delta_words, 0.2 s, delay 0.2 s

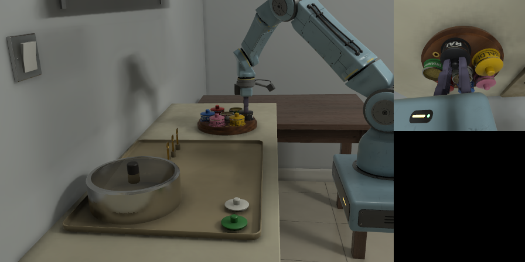R 166 389 1468, -1 100 -1, -6 -1 -100, 15. Base. Camera 457, -2 30 95, 100 5 0

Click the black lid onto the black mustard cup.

R down 2 tipaway 0 open 14 B500500500
